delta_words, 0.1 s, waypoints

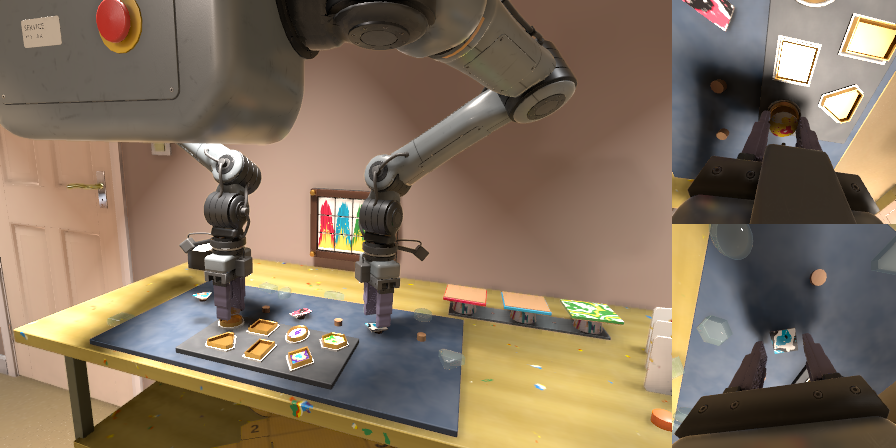R 91 336 731, 0 100 0, 32 0 -95, 51. L -212 331 735, 0 100 0, -33 0 -94, 39. Base. Camera 387, 0 20 98, 100 -2 0

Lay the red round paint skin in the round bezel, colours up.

R left 1 down 16 near 1 tipaway 0 L down 10 tipaway 0 close 1 B500500500
